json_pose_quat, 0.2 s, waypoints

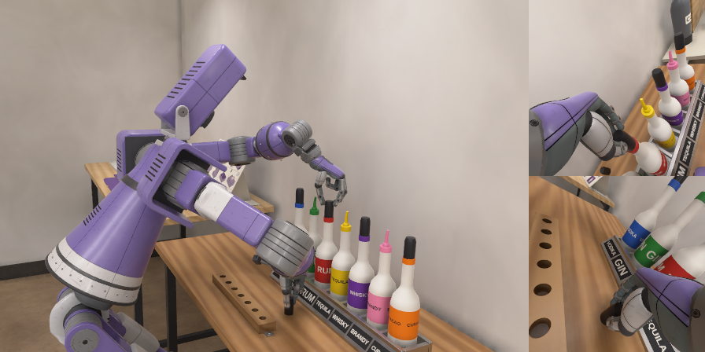R 385 -162 38, 0 -1 -100, 71 70 -1, 18, tips 16 29 124, 23 62 125, 6 61 125, -10 43 56. L 530 -135 319, 0 0 -100, -86 52 0, 19, tips 15 -27 124, 24 -62 125, 6 -61 125, -10 -41 59. Base. Camera -275 -1292 703, 44 87 -22, 89 -45 2
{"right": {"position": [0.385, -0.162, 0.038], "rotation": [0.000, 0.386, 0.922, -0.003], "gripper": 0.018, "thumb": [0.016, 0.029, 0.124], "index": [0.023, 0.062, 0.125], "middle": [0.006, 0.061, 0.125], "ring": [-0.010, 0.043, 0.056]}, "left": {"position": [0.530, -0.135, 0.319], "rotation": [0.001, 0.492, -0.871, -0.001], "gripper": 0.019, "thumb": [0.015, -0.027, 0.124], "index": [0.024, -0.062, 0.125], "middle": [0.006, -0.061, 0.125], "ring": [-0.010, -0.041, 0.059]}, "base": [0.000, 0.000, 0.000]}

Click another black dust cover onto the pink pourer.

{"right": {"position": [0.385, -0.162, 0.041], "gripper": 0.003, "thumb": [0.018, 0.056, 0.114], "index": [0.021, 0.046, 0.119], "middle": [0.005, 0.050, 0.120]}, "left": {"position": [0.529, -0.135, 0.319], "gripper": 0.004, "thumb": [0.016, -0.035, 0.122], "index": [0.023, -0.058, 0.124], "middle": [0.006, -0.056, 0.123], "ring": [-0.010, -0.041, 0.058]}}
